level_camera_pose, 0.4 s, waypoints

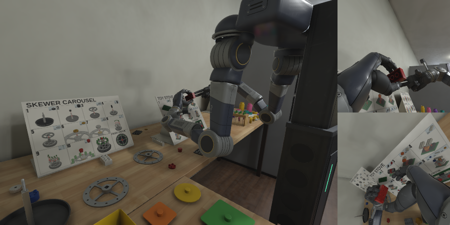R 203 81 1011, -72 15 -68, -56 46 69, 74, tips 15 3 124, 24 91 126, 6 91 126, -10 40 66, -22 39 59. L 129 106 937, 74 -6 67, 35 88 -32, 25, tips 15 -27 124, 24 -67 125, 7 -68 125, -10 -42 56, -22 -42 51. Base. Camera 373, 1 21 98, 100 -2 0
R551520503428515432444546569074t500500500i500500500m500500500r500500500l500500500 L532527484574494567535588468025t500500500i500500500m500500500r500500500l500500500 B500500500

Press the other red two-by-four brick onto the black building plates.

R541524494427514433445546570074r500501499l501500499 L531525483573484567543586474011t504468487i498517495m499515494r499500501l501501501
